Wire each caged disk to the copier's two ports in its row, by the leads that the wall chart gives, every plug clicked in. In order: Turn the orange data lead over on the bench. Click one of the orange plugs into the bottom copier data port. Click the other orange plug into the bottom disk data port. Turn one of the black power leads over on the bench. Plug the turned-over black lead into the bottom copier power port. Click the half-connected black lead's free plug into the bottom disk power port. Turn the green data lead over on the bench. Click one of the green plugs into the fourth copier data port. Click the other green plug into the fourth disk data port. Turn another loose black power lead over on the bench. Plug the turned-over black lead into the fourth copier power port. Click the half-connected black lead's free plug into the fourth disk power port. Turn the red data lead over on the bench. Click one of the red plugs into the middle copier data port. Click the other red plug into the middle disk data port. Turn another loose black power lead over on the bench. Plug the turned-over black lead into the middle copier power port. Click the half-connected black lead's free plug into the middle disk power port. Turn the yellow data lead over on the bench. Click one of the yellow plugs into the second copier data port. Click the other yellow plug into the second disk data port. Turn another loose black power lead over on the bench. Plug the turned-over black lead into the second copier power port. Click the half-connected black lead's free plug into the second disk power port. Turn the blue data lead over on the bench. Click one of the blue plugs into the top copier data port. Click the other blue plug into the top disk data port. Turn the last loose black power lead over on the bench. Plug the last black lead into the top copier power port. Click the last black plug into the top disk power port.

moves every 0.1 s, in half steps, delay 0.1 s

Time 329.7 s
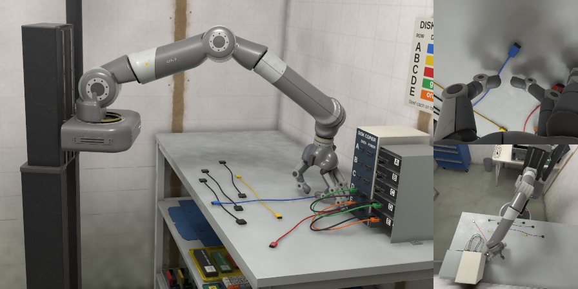C515 R583647665492599513577514438017t500479658i530625657m500519660r470625657e503532671

R498500527500512500500
R497502529500512500500
R496500534500514500500
R496500534500518500500
R497500536500518500500
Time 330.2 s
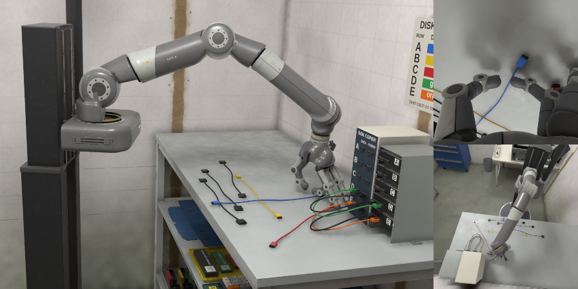C515 R583648673494599514569514429017t500479658i530625657m500519660r470625657e502530675

R497498536500518500500
R495500536500520500500
R493500535500520500500
R493500535500520500500
R494500533500520500500
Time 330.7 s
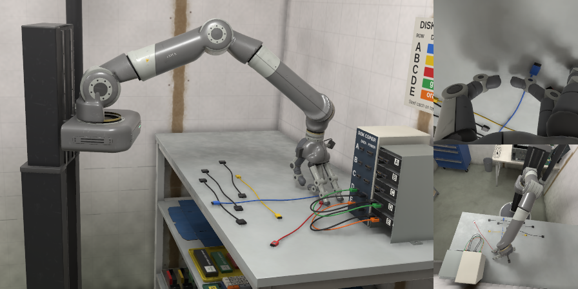C515 R581648684497599515552514416017t500479658i530625657m500519660r470625657e500527683

R493500526500514500500
R498498516500510500500
R506492509502508499500
R512486502500508500500
R519478499500512500500
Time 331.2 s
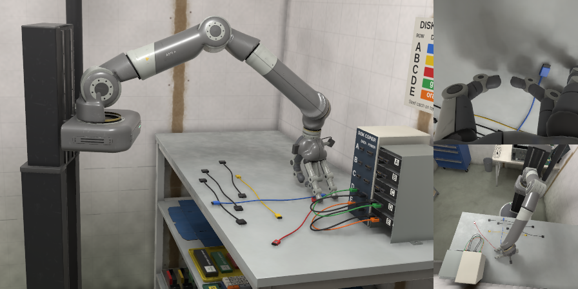C515 R581647688499599515544514411017t500479658i530625657m500519660r470625657e499526686

R525472503500516500500
R523470504500516500500
R519472505500514500500
R512484504
R503496501500502500500
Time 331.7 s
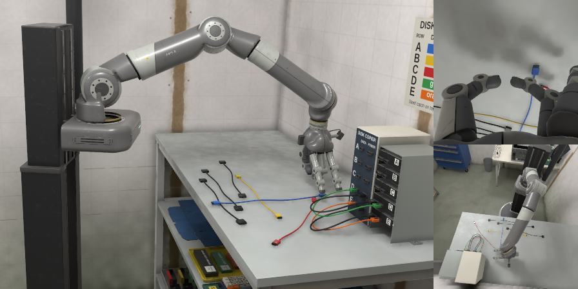C515 R587639689500599515531514406017t500479658i530625657m500519660r470625657e499527687

hold
hold
hold
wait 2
R499490496500502500500
R494478491500506500500
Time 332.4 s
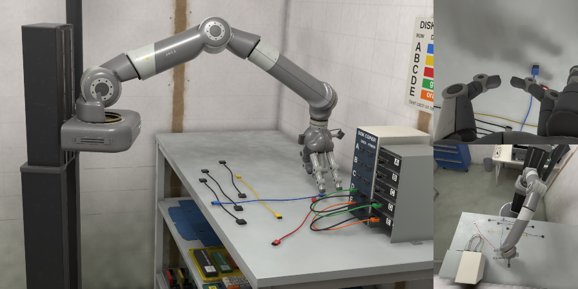C515 R587639689500599515531514406017t500479658i530625657m500519660r470625657e498526687

R485470484498514505500
R474468478495522509500
R467470477494532511500
R458478476493542516500
R453486476495548519500
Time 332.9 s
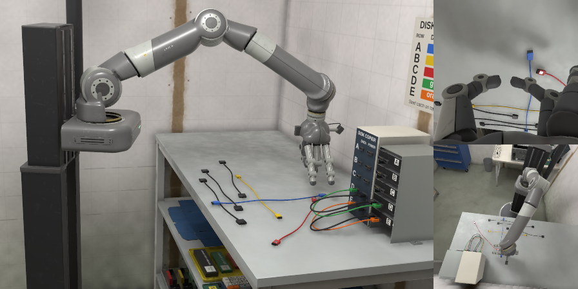C515 R582632684498599512513513402017t500479658i530625657m500519660r470625657e495521688

R453494476495548519500e494496517
R453498476497548520500
R453498474499550520500
R455500469501550519500
R458498465502548521500
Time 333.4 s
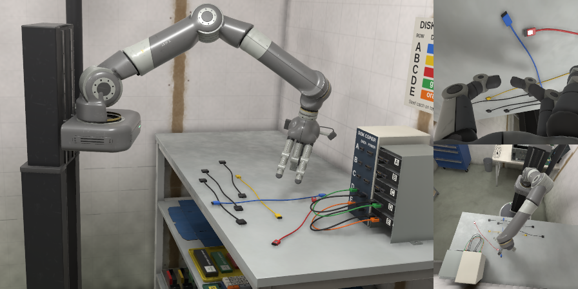C515 R569630677486598513465508407017t500479658i530625657m500519660r470625657e493518691

R472498464504548520500
R491498461506548519500
R513498462509548518500
R530500468511548517500
R543500478513548516500
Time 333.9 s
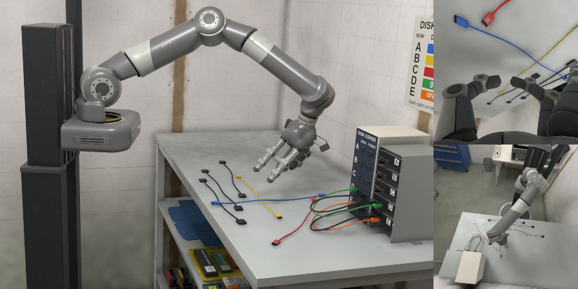C515 R564629668478594526425501434017t500479658i530625657m500519660r470625657e496521684

R550500486512548514500
R552502490513548512500
R548506491516548508500
R544512491518550508500
R537520491517550506500
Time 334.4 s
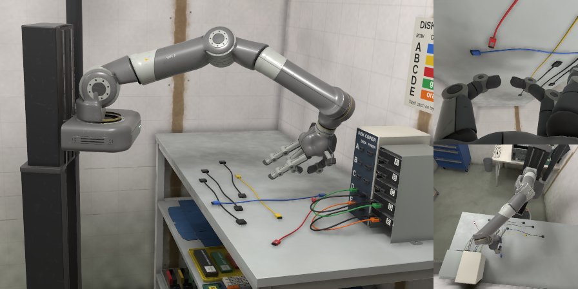C515 R577629664483587547403495475017t500479658i530625657m500519660r470625657e504536671

R530528488517548504500
R521534487516544502500
R511538485513538501500
R504540488511530500500
R501532491508520499500
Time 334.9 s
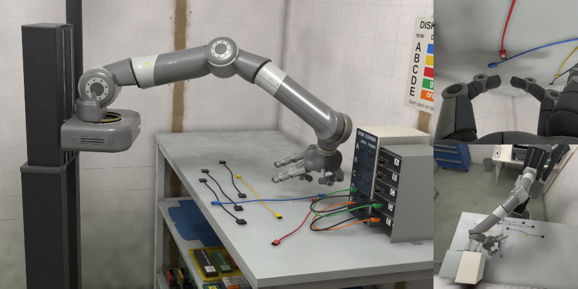C515 R585638661504577564402489519017t500479658i530625657m500519660r470625657e507542664

R500522494504510499500
R498512494
R499504498500502500500
hold
hold
